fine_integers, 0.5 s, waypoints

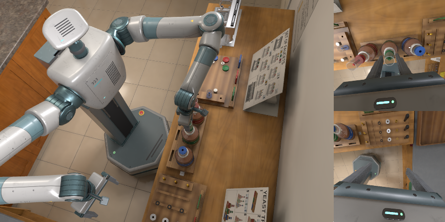R 427 -431 383, 0 0 -100, 0 -100 0, 128. L 523 49 228, 0 0 -100, 26 -97 0, 46. Base. Camera 819 -334 1345, -34 31 -89, 84 52 -14
42715,-43089,38305,-31391,-14,36,12800,52291,4915,22831,-31133,-4139,19,4581,0,0,0

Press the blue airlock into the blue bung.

42725,-43088,38260,-31398,-16,18,12800,52318,4872,24920,-31115,-4132,50,4580,-2,21,2
